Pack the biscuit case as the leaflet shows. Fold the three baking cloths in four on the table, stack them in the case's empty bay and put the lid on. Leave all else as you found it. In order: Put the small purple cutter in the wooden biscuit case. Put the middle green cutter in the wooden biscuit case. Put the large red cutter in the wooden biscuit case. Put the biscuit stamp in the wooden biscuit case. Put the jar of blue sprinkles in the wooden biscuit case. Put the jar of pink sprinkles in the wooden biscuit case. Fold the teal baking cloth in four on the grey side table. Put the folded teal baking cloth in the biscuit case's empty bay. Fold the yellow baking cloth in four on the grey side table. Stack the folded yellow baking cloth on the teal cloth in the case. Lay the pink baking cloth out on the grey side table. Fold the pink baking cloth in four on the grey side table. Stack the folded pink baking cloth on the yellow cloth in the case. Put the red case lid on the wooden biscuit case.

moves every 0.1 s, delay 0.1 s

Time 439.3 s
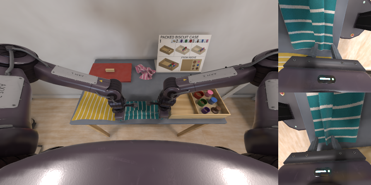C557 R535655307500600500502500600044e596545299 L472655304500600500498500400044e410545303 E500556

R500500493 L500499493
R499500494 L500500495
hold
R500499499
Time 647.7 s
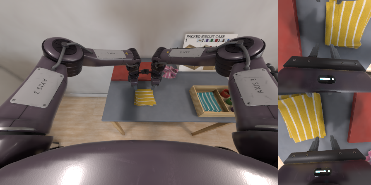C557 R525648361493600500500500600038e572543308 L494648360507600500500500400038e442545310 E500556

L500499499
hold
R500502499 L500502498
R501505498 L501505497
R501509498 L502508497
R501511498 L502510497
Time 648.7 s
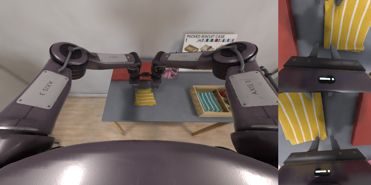C557 R526654360493600499500500600038e572547309 L495654359507600500500500400038e444549310 E500556

R500502498 L500502498
hold
hold
hold
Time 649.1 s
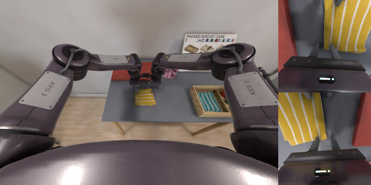C557 R526655360493600500500500600038e572548309 L495655359507600500500500400038e445550310 E500556

R500500499500500500494 L499499499500500500494
hold
hold
hold
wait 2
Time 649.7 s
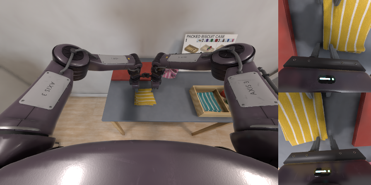C557 R526655360493600499500501600032e571548309 L495655359507600500500500400032e445550311 E500556

R500500498501500500494 L500499498500500500494
R500500496 L500499496
R500500495500500500494 L500499495500500500494
R499500495 L499499494
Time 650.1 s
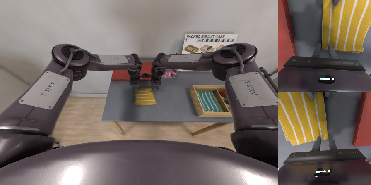C557 R526655359493600500500500600020e572548309 L496655359507600500500500400020e444549310 E500556

R499500495500500500494 L499499495500500500494
R499500494 L499500495
R500500494500500500495 L499500495500500500496
R500500495 L499499495
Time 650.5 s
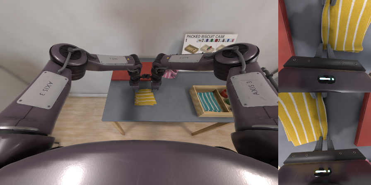C557 R526655357493600500500500600010e573548308 L495655357507600500500500400009e443549311 E500556

R500500495500500500497 L500499495500500500497
R500500495 L500499495
R500500496501501500497 L499499496500500500497
hold
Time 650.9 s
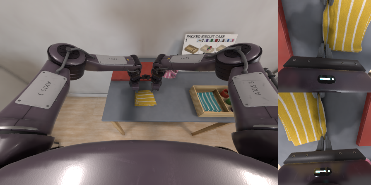C557 R526655356493600500500500600004e575547308 L496655355507600500500500400003e442549311 E500556

R499500498500500500500
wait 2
R500500499500500500504 L500500498500500500504
hold
L499499499
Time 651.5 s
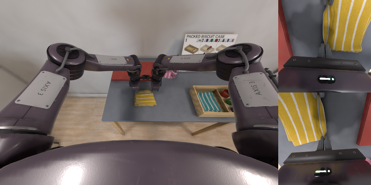C557 R526655356493600500500500600003e575547308 L495655355507600500500500400003e442549311 E500556

hold
hold
hold
hold
R500497498 L500497498
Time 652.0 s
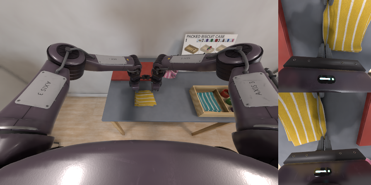C557 R526655356493600500500500600004e575547308 L495655355507600500500500400003e442549311 E500556

R500494497 L500494497
R500489495 L499490496
R500485494 L499486495
R500482491e503487498 L499483492
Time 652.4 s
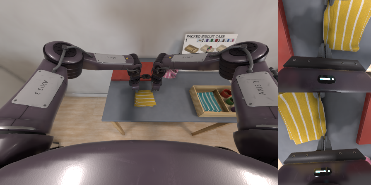C557 R526652354493600500500500600004e576546307 L495652354507600500500500400003e441547310 E500556

R499481487e505486497 L499482487e494486499
R499479483 L499480484
R500478481 L499478481
R500478480 L499477479
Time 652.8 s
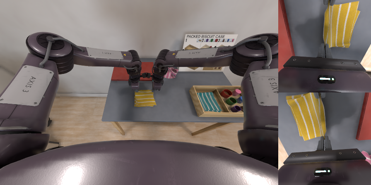C557 R526644349493600500500500600004e581540306 L495644349507600500500500400003e437541310 E500556

R499477480 L500477480
R500477480 L499478480
R500478480 L499478480
R500478479 L500478480
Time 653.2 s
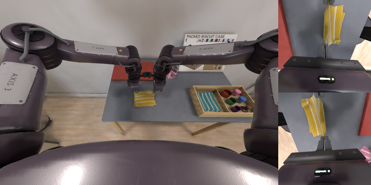C557 R526634340493600500500500600004e587534302 L495634340507600500500500400003e431535308 E500556

R500477480 L500478480
R502476480e508487492 L502477480e495486495
R503476481e507486491 L503476481
R505475481 L505475481
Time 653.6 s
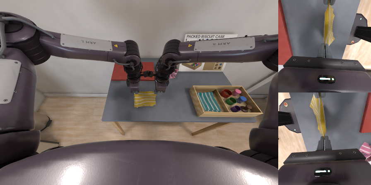C557 R527624332493600500500500600004e592529298 L496624332507600500500500400003e427530306 E500556

R506474482 L506474481
R507474483 L507474482
R508475483 L507475483
R509475483e510487486 L509475484e505484494
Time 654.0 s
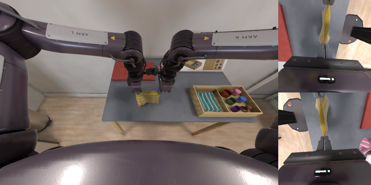C557 R530613325493600500500500600004e597524293 L499613325507600500500500400003e426524304 E500556

R510475485e508480483 L510475485e509477491
R512477487e508483482 L512477486e511479493
R514479489e509486482 L514479489
R513482492e507487483 L513482492
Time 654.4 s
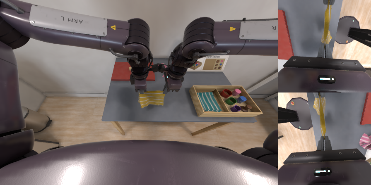C557 R535603319493600500500500600004e603517285 L504603319507600500500500400003e429515301 E500556

R511485493e506491486 L511485493
R508489495 L508489495
R504493496 L504493496e506492496
R501496498
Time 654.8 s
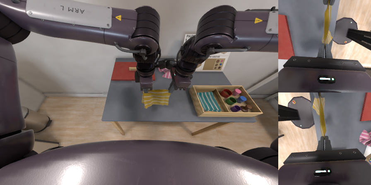C557 R539597317493600500500500600004e606513278 L509597316507600500500500400003e432512300 E500556

L499499499
hold
hold
hold
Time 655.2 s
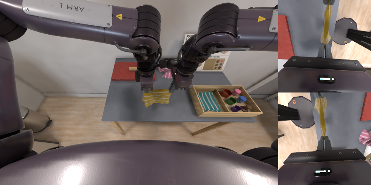C557 R540596317493600500500500600004e607513277 L509596316507600500500500400003e433510299 E500556

hold
R499500498
hold
hold
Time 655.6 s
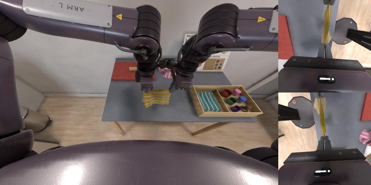C557 R540596316493600500500500600004e607513277 L509596316507600500500500400003e433510299 E500556

hold
hold
hold
hold
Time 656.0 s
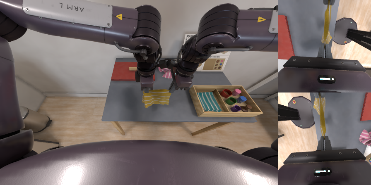C557 R540596316493600500500500600004e607513277 L509596316507600500500500400003e433510299 E500556

hold
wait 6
B500498500
B500492500
B500484500
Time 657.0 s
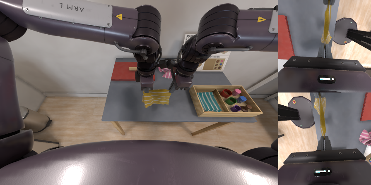C557 R540596316493600500500500600004e607513277 L509596316507600500500500400003e433510299 E500556

B501476500
B501469500
B501462500
B500457500
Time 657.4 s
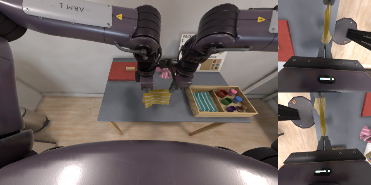C557 R540596316493600500500500600004e608513277 L509596316507600500500500400003e434510299 E500556

B501452500
R500499498 B501448500
B501444500
B501442500
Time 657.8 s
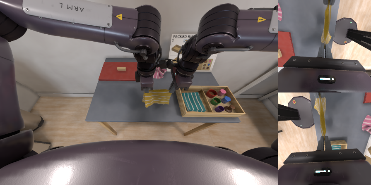C557 R540596316493600500500500600004e610513278 L509596316507600500500500400003e437510299 E500556

B501440500
B501440500
B501440500
B501442500
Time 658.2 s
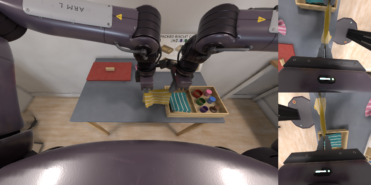C557 R540596316493600500500500600004e607513277 L509596316507600500500500400003e433510299 E500556

B501444500
B501448500
B501453500
B501458500
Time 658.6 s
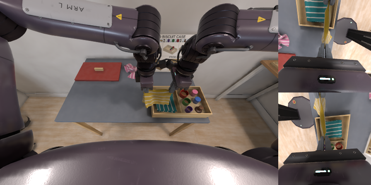C557 R539596316493600500500500600004e606513277 L509596316507600500500500400003e432510299 E500556

B500464500
B500470500
B500477500
B501484500
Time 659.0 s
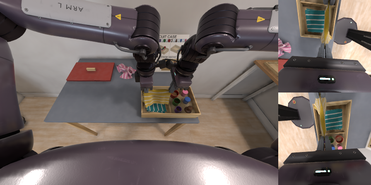C557 R539596316493600500500500600004e605513277 L508597316507600500500500400003e432510299 E500556

L498499499 B500492500
hold
hold
hold
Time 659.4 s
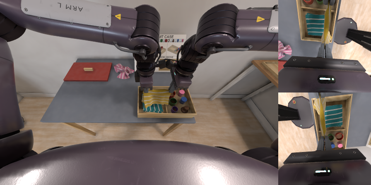C557 R539596316493600500500500600004e605513277 L508596316507600500500500400003e432510299 E500556

hold
hold
hold
hold
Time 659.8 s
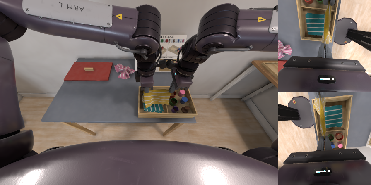C557 R540596316493600500500500600004e607513277 L509596316507600500500500400003e433510299 E500556

hold
hold
hold
L499499499
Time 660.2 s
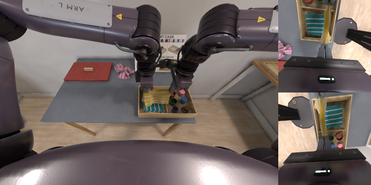C557 R540596316493600500500500600004e607513277 L509596316507600500500500400003e433510299 E500556

hold
hold
hold
hold
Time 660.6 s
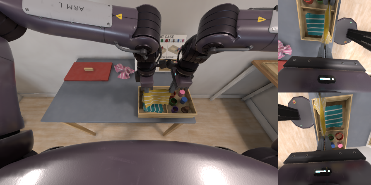C557 R540596316493600500500500600004e607513277 L509596316507600500500500400003e433510299 E500556

hold
R499502499 L499502499
R499506500499500500500 L499506500499500500500
R499511501498500500500 L499511501498500500500
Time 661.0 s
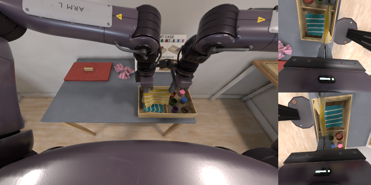C557 R540597316493600500500500600004e607513278 L509597316507600500500500400003e433510299 E500556

R499515502498500500500 L499515502498500500500
R499517502498500500500 L499518502498500500500
R499518501498500500500 L499519502498500500500
R500518501497500500500 L499518501498500500500
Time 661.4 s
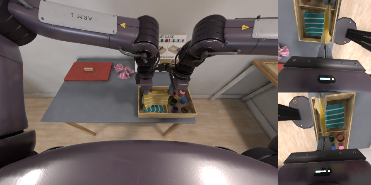C557 R540603318493600497500503600004e606516281 L509603317507600496500496400003e434514301 E500556

R500518500496500500500 L499518501496500500500
R499516499492500500500 L499516499492500499500
R499514497488500500500 L499514496488500499500
R498513495485500500500e482503518 L499514495485500500500
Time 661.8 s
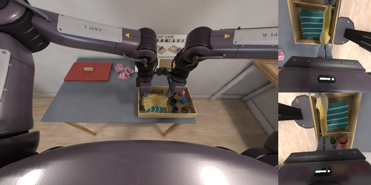C557 R540611318492599489500511599004e603519285 L509611318507599489500489401003e435520304 E500556

R499513495485500500500 L499513495485500500500
R500513497487500500500 L499512497487500500500
R499512499490500500500 L499512499490500500500
R499511503494500499500 L499512503494500500500
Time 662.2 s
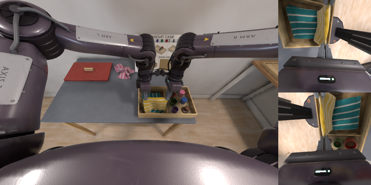C557 R540618317492594467500533595004e597522292 L509617317507594468500468405003e440526307 E500556

R499511506 L499511506
R499511508501500500500 L499511509
R499511510502500500500 L499511510502500500500
R500512511504500500500 L499512511504500500500e508502500
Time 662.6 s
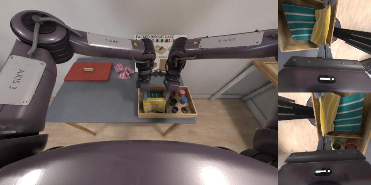C557 R540623319493593463500537593004e592525296 L509623320507592463500462407003e443530308 E500556

R500512512505500500500 L499512512505499500500
R499511513505500500500 L499511512506499500500
R498511513506500500500 L499511512506500500500
R499512512506500500500 L498512513506500500500
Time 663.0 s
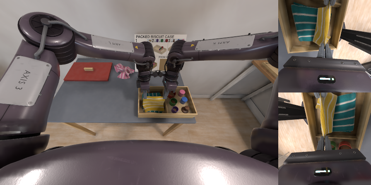C557 R540628325493595468500532595004e591527298 L509628325507595469500469405003e445531308 E500556

R499512512506500500500 L499513512506500500500
R499513512507500500500e500513504 L499513512506500500500
R500513512507500500500e502514503 L499513511507500500500
R500513511507500500500 L499513511507500500500
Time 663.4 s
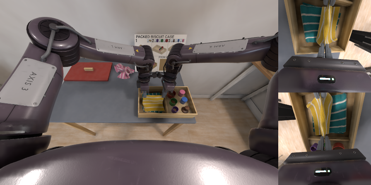C557 R539634331493597477500523597004e591531299 L509634331507597477500477403003e447533309 E500556

R499513511507500500500 L499513511507500500500
R499513511507500500500 L499513512507500500500
R499513511507500500500 L499513511507500500500
R499512510506500500500 L499512510506500500500
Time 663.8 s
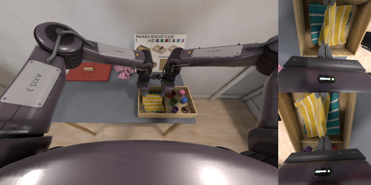C557 R540640337493599487500513599004e592534300 L509640337506599487500487401003e447536309 E500556

R500510509505501499500 L499511509505500499500
R499509507505500499500 L499509507505500499500
R499508506505500500500 L498508506504500500500
R499507505504500500500 L499507505503500500500
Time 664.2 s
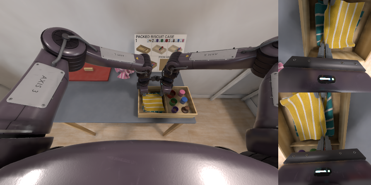C557 R540645341493600495500505600004e591537300 L509645341507600495500495400003e448539310 E500556

R500506504503500500500 L500506504503500500500
R499504503 L499504503503500500500
R499502501501500500500 L498502501
R499500500501500500500 L498501500
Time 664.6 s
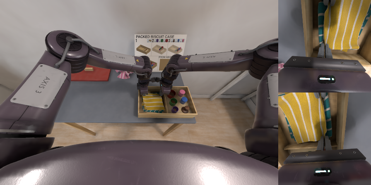C557 R540648343493600499500501600004e591539301 L509648344507600500500500400003e448540310 E500556

L499500499
hold
hold
hold
hold
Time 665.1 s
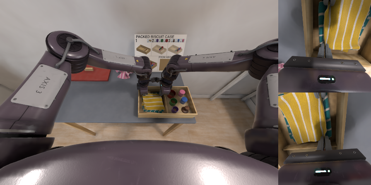C557 R540649344493600500500500600004e591539301 L509649344507600500500500400003e448541310 E500556

L498499499
R498499499
L498499499
R499499499
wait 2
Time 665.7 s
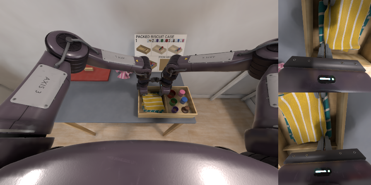C557 R539649344493600500500500600004e591539301 L509649344507600500500500400003e448540310 E500556

R500497498 L499498498
R500494496499500500500 L499495496
R499489494 L499490494499500500500
R499486491498500500500 L498486491498500500500
R499485489e500490498 L499484489498500500500e499488498
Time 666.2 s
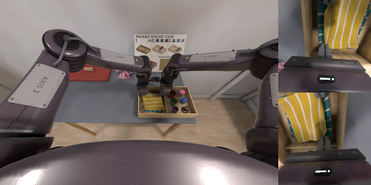C557 R539646342493600499500501600004e592538300 L509647342507600499500499400003e447539310 E500556

R499483489498500499500 L499483488497500500500e499488498
R499482487497500499500 L499482487
R499482485497500500500 L499482486497500500500
R499482485498500500500 L499482485
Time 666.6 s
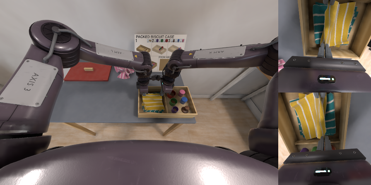C557 R539639338493600496500504600004e594533298 L509639338507600496500496400003e445534309 E500556

R499482485498500500500 L499482484498500500500
R499482485497500500500 L499482484497500500500
R499482484497500500500 L499482484497500500500
R499482484497500500500 L499482485497500500500
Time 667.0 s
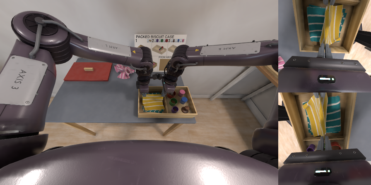C557 R539632332493599492500508600004e597530295 L509632332507599492500492400003e442530308 E500556

R500482484 L499482485
R499482485498500500500 L499483484498500500500
R499482484497500500500 L499482484497500500500
R499483484496500500500 L499483484496500500500
